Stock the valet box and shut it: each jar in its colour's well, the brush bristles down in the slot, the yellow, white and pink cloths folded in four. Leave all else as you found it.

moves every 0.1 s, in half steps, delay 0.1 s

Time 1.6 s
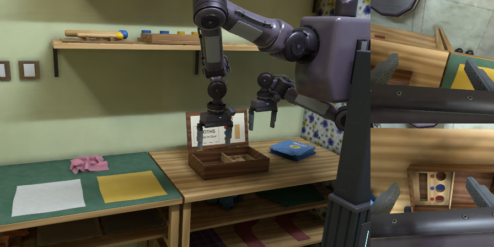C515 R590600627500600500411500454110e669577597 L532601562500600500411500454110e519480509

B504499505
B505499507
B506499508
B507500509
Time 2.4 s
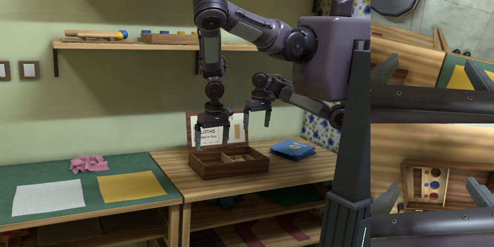C515 R584600629500600500413500450110e665577603 L529601561500600500413500450110e519481508

B509499514
B509499515
B510500515
R503498497 B510500516
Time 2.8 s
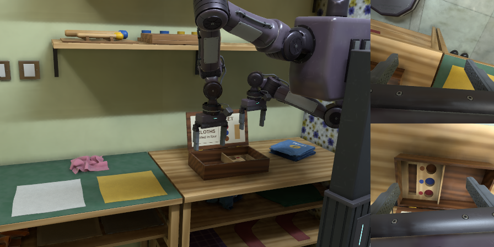C515 R579600631500600500416500446110e661577607 L527601560500600500416500446110e519481506

B511499516
B511499516
B511499516
B510499516
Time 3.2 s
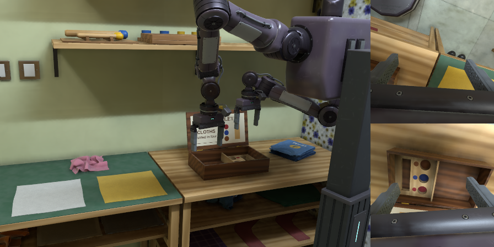C515 R573600631500600500418500442110e656577612 L525601559500600500418500442110e520481504

B510499516
B510499516
B510499516
B510499515
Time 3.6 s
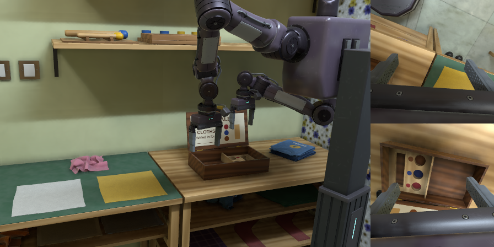C515 R567600632500600500421500438110e652577617 L523601557500600500421500438110e520481503

B509499514
B509499513
B508500513
B507500512
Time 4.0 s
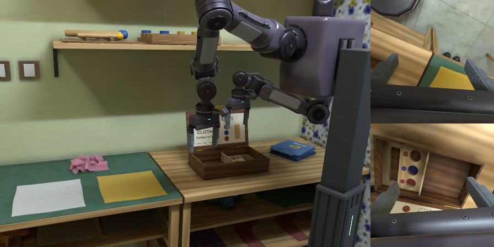C515 R562600633500600500424500435110e647577621 L521601556500600500424500435110e521481501

B507499510
B506499509
B505500508
B504500507
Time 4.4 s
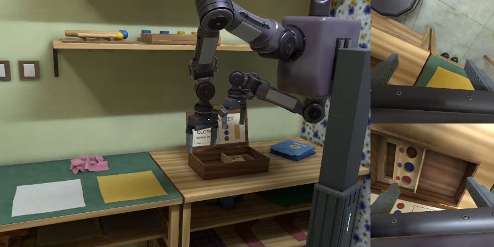C515 R559600633500600500426500432110e643577624 L520601555500600500426500432110e521481500

B504499505
B503499504
hold
B500500501
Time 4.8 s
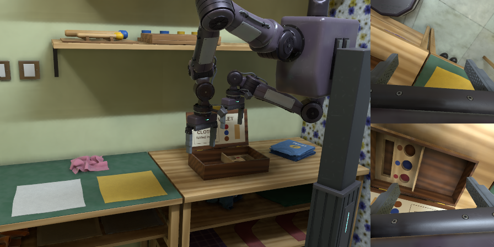C515 R557600633500600500427500431110e642577626 L519601554500600500427500431110e522481500

hold
hold
hold
hold
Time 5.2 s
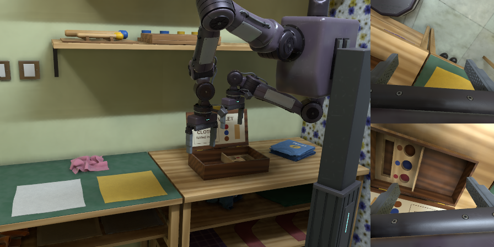C515 R557600633500600500427500431110e642577626 L519601554500600500427500431110e522481499

hold
hold
hold
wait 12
R527508518504494501500 L505506518503502503460
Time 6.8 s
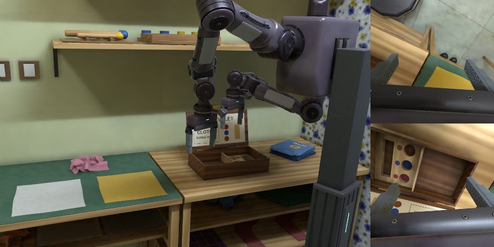C515 R557600633500600500427500431110e642577626 L519601554500600500427500431110e522481499

R553516537508488500500 L505516538504506504460
R572522552513486501500 L509522558507510504460
R582526558514484502500 L509528569509512505500
R588530561513482501500 L509532572510512507460
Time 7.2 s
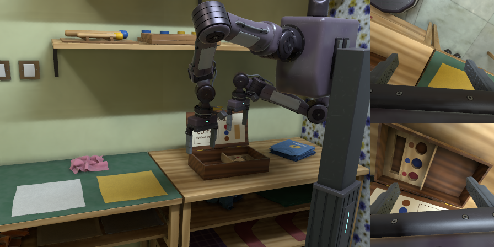C515 R566603640500600506432504426110e652579629 L520604562498600504424501435106e519492498

R588528561513482501500 L511530573510512507460
R587528560516482501500 L509530575510512507460
R585528561516482501500 L506532575509512508463
R587528563516482501500 L509532575509512508500
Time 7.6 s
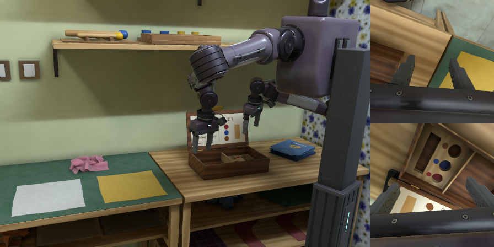C515 R585610653497599516443511419110e674577631 L521611578495599511419502442049e519521500

R587528563516482501500 L509530575510514507500
R585528561514482500500 L509530575510514507500
R584528560514482500500 L508530573510512507500
R584528560516482501500 L508530573510512507500
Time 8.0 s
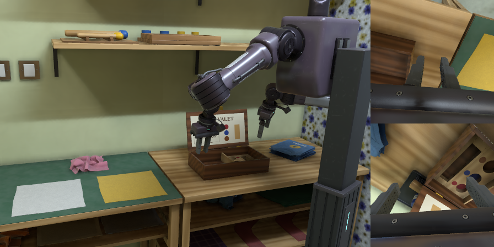C515 R603616667493596526455521413110e694569629 L523619595491598519413502451026e522540508

R585526561514482502500 L509530572510512507500
R587526560514482502500 L509530572510512507500
R584526557516482501500e550452482 L508528568510510507500
R569522549513484501500e543458504 L506520555509508505500
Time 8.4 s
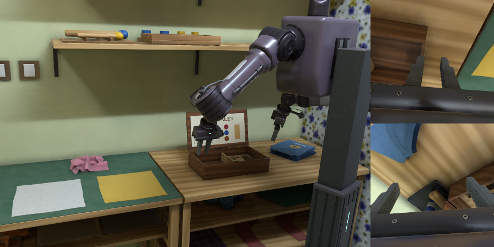C515 R622622680488593535467529410110e708560619 L524626611489596527409501459026e525551517

R552516538510490501500e528468505 L505514541507506504500
R527508520506496500500 L503508520504504501500
R509500505503498500500
R501498499
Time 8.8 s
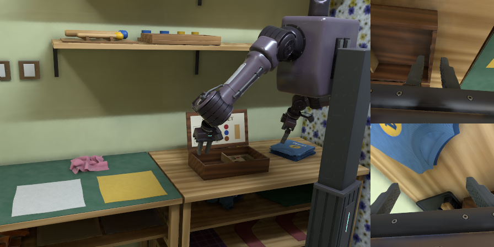C515 R633626689484590540475536410110e715553619 L525629620487594532407500464026e527555521

hold
L501498499
R501500499
R503500497
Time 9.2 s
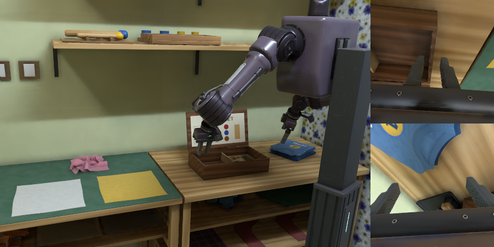C515 R633626689484590541475536410110e715552619 L525629620488594532407500464026e527555521

hold
hold
hold
L500520497
L500540497
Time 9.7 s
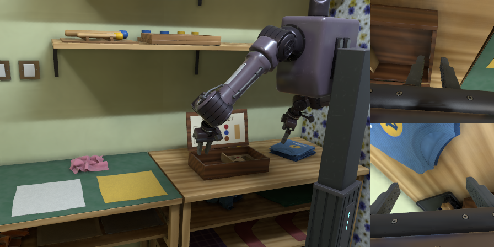C515 R633626688484590541475536410110e715552619 L525629620488594532407500464026e527555521

L501550499501500501500
L501548499
L501544499
L501536499
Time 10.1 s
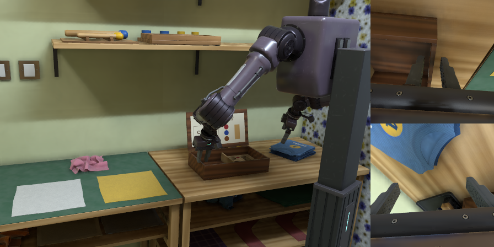C515 R633626688484590541475536410110e715552619 L525640620487594532407500464026e529557521

L501520499
hold
hold
L500498497500500500474
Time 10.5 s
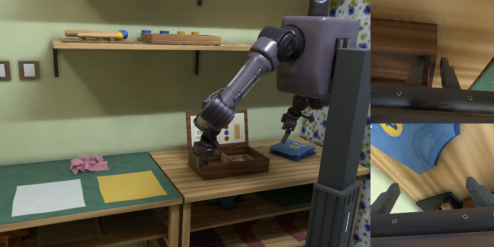C515 R633626688484590541475536410110e715552619 L525645620487594532407500464026e530558522

hold
hold
hold
hold
hold
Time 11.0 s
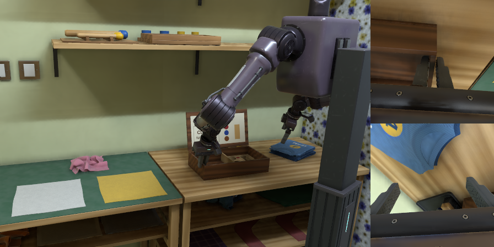C515 R633626688484590541475536410110e715552619 L525645620487594532407500464008e529558522

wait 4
L501498499
hold
hold
L494498483
L485498466
L473498447
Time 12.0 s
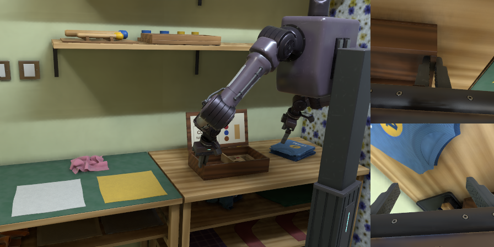C515 R633626689484590541475536410110e715552619 L525645619487594532407500463008e529557521

L465498432
L457498418
L452498411e480440451
L452498408e480436454
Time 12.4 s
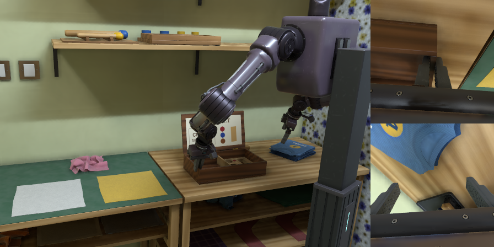C515 R633626689484590541475536410110e715552619 L519645609487594532407500463008e527550512

L454498412e485438458
L458498422
L464498433
L474498448500500500500
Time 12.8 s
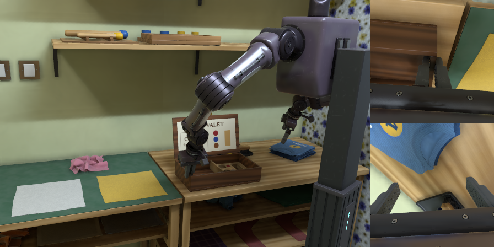C515 R633626688484590541475536410110e715552619 L509645589487594532407500463008e524537503

L482498464
L489496479
L494496489
hold
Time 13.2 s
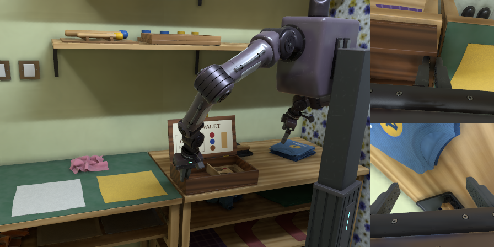C515 R633626688484590541475536410110e715552619 L505645582487594532407500463008e523532500

hold
L500496497500500500512
hold
hold
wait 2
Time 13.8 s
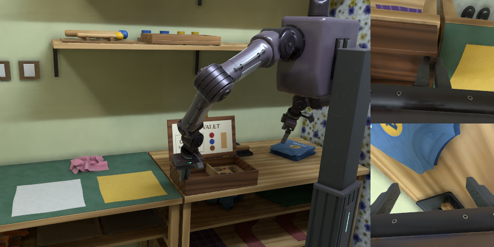C515 R633626688484590541475536410110e715552619 L504645581487594532407500463008e523532500

L503498500
hold
hold
hold
hold
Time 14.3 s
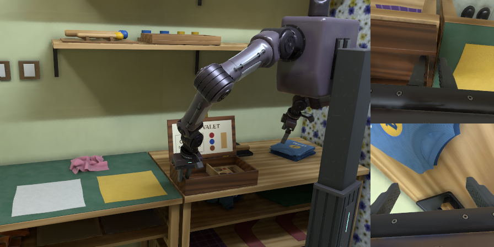C515 R633626688484590541475536410110e715552619 L504644581487594532407500463020e523531500

hold
L504500498
hold
L503498500
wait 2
R470502499496498502460 L503478500
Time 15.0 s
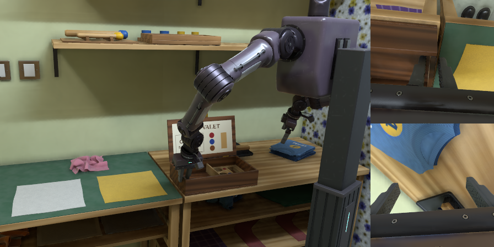C515 R633626688484590541475536410110e715552619 L504644581487594532407500463020e523531500

R438504502493494504460 L503456500
R412506505492492506460 L503438500
R407508503490492507460 L504432501
R438502502493494504466 L504454501e497470492
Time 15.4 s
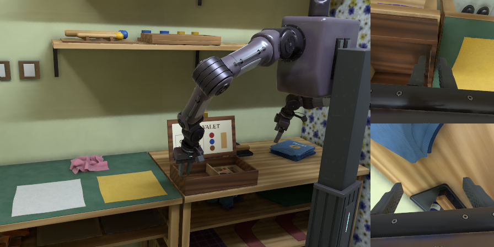C515 R621627689480591536478532408092e706561621 L505636581487594532407500463020e521525499

Le508504494
R503498497 Le517522491
L504498498e522526485
R503500500501500501500 Le525532488
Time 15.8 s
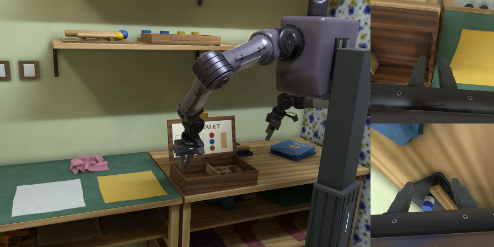C515 R613628689478592533480528406062e699566622 L505631582488594532407500463020e522522497

Le529536486
Le535542486
Le539544488
Le545550490
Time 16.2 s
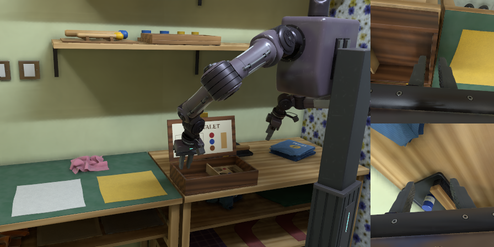C515 R613628689478592533479529406058e700566623 L505631582488594532407500463020e529530494

Le552556494
Le557560498
Le557560504
Le558560511
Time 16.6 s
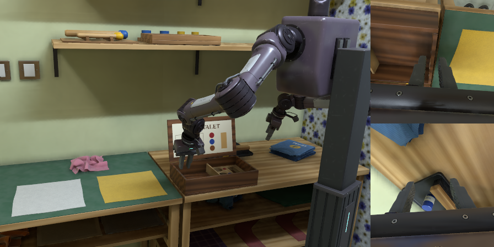C515 R613628689478592533479529407058e700566623 L505630582487594532407500463020e540541492

Le560560518
Le560558524
Le557556529
Le558552535
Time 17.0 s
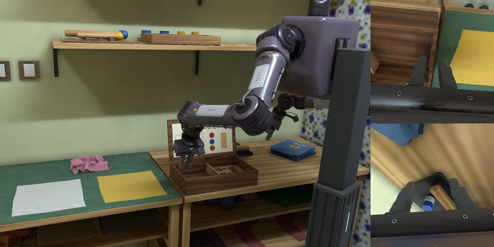C515 R613628689478592533479529406058e700566623 L505631582488594532407500463020e553554495

Le556550542
R499500499 L500496500499498501540e554546545
R466502501496496502500 L509482503499490501540e545532534
R422506504492492506500 L516464507501478501540e535516519
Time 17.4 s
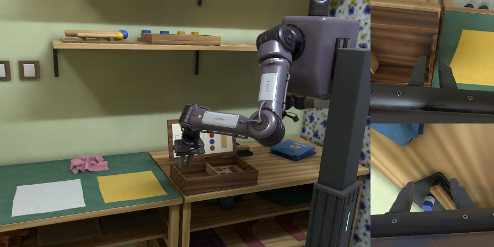C515 R613628689478592533479529406058e700566623 L505630582487594532407500463020e566565504

R395506503489492509500 L520456511501464501540
R390506503489490506500 L524454512501454501540
R393506503490490507500 L532454513501452501540
R395506503489490509500 L533452515501450501540
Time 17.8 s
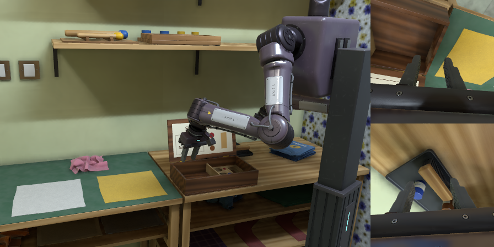C515 R592629690472593525484521403058e681575627 L509622584479593529419500441045e574568507

R395506503489490509500 L534450516501450501540
R395506503489490509500 L534452516501452501536
R394506502489490509500 L534452513500452503500
R395504503490490507500 L534452513499450501500
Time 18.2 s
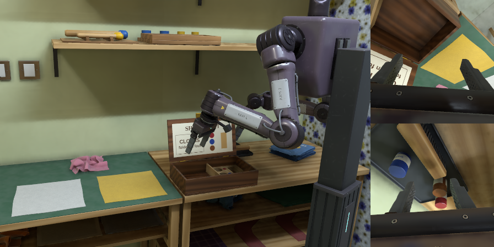C515 R569631691465592514491512401058e660578634 L516611587469593520447500415103e586572516

R395504503490490507500 L536454512500452500500
R395504503490492507500 L533454512501454501500
R411504501490492507500 L527462509501462501500
R431502501492494506500 L521472506501470501500
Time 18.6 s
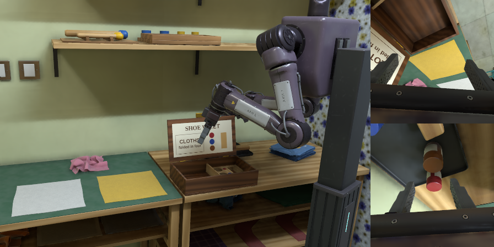C515 R545633692459591504498504400058e641575642 L523601590463593507481500402110e592573523

R462500500 L514484502500484500500
L507494498500496500500
R501498499501498501500
R504498498
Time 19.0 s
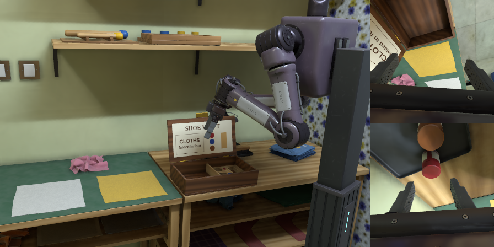C515 R535633692457590499501500400058e632571646 L526597591462592502495500400110e592574525

R503500500500500500494 L501500499500500500500
R499516501 L500500500
R493536502
R489550500
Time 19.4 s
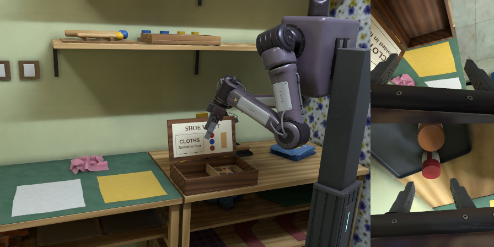C515 R535634692457590499501500400058e632571647 L526597591462592502495500400110e592574525

R483554500
R482548499
R484538499
R490522499501500501497
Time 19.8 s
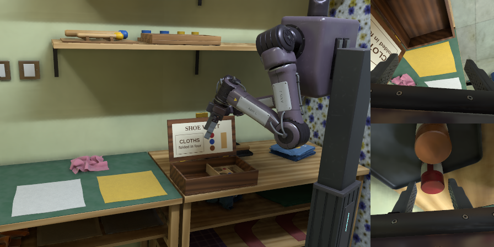C515 R531646693457590499501500400052e627567651 L526597591462592502495500400110e592574525

hold
hold
R504496498500500500481
hold
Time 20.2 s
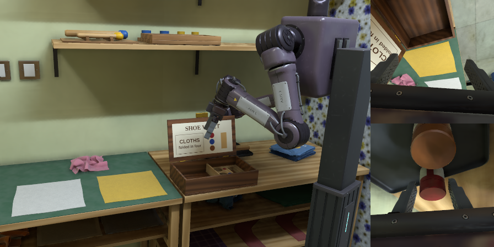C515 R529649693456590500501500400052e624565652 L526597591462592502495500400110e592574525

hold
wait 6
R503496500
hold
hold
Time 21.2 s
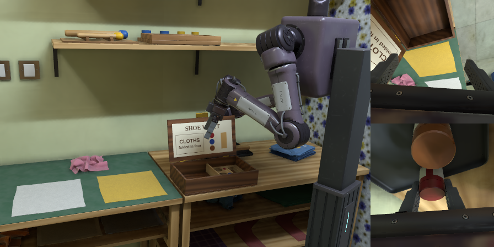C515 R529649693457590500501500400037e625565652 L526597591462592502495500400110e592574525

R503468497
R503436497
R511414497
R523410497
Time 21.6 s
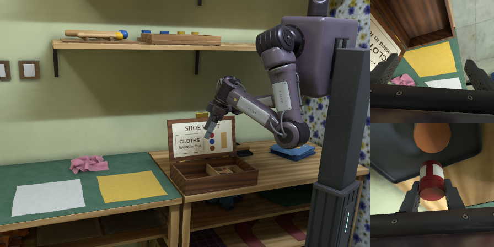C515 R530640693457590500501501400037e627567650 L526597591462592502495500400110e592574525

R551428493499500501500
R580456491
R600480490e551530446
R606494490
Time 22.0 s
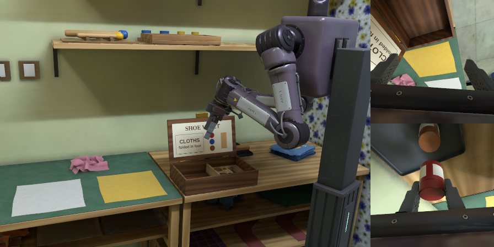C515 R542627691456590500501501400037e636573643 L526597591462592502495500400110e592574525

R604500488
R604502488
R603502487
R603502487
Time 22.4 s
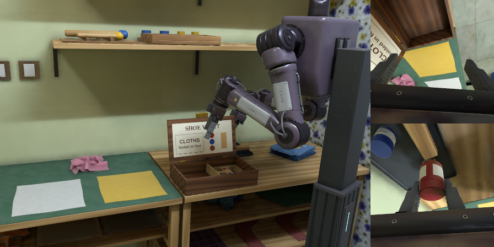C515 R565627689456590500501500400037e646578631 L526597591462592502495500400110e592574525

R599502483499504499500
R590504478499512499500
R567504473500532500500
R546504472500552500500
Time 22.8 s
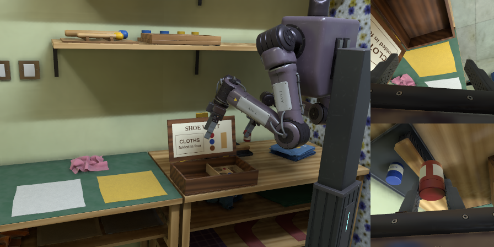C515 R585627686457590503493500400037e653579619 L526597591462592502495500400110e592574525

R529502467500560500500
R520502461501562501500e636474490
R514504459501562501500e646468550
R512504459500562500500e622466601
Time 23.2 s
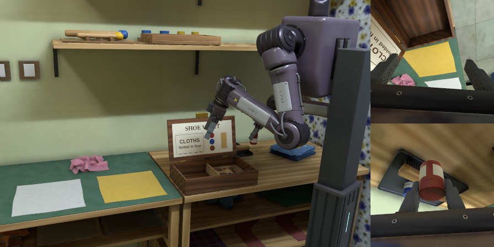C515 R591628678462590522451500413037e677575609 L526597591462592502495500400110e592574525

R510504460499562501500e577468631
R512506461499560501500e532476632
R512504464500554500500e491486618
R512504464500550500500e456492607
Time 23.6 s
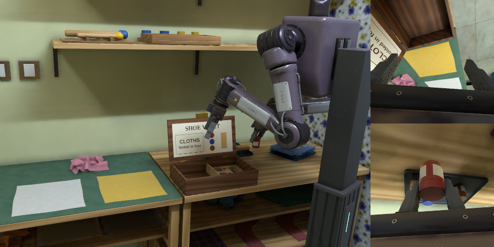C515 R593629670475590536417499444037e695568634 L526597592462592502495500400110e591574525

R510504463500548500500
R510504469499542499500
R509502476499534499500
R505500486500520500500
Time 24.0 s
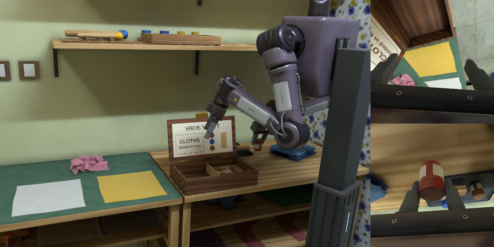C515 R595630663488590542403499474037e683567656 L526597591462592502495500400110e591574525

hold
hold
hold
hold
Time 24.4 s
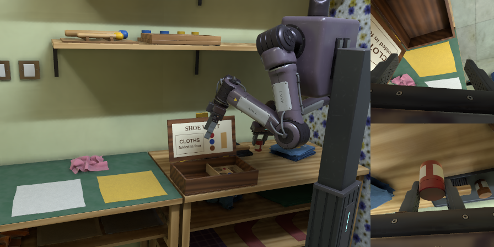C515 R596630663491590543402499480037e678565662 L526597591462592502495500400110e592574525

hold
R498500496
hold
R500498497
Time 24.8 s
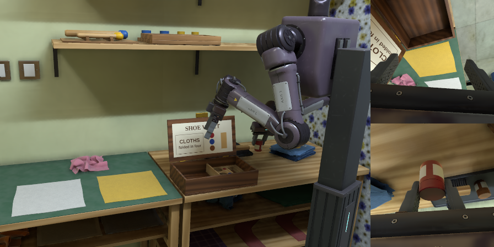C515 R595630662491590543402499480037e678566661 L526597591462592502495500400110e591574525

hold
hold
B500501501
B498508507
B494521518
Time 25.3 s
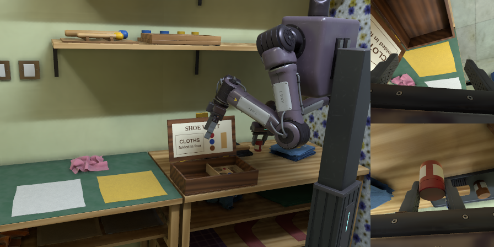C515 R595630662490590542402499479037e677566662 L526597591462592502495500400110e591574525

R498496493501500499500 B490534530
R494494486 B487544539
B485551545
B484554548
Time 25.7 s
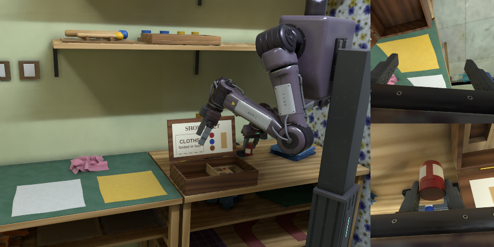C515 R578630644487590542405500470037e662565655 L516597566462592498505500400110e589574510

B484553547
B485548543
B488539535
B492527525
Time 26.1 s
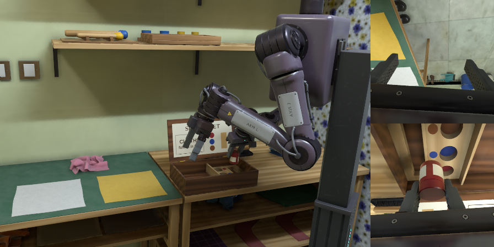C515 R557630615481590540410500457037e639565637 L507597529463592493519500402110e587574484

B496515514
hold
hold
hold
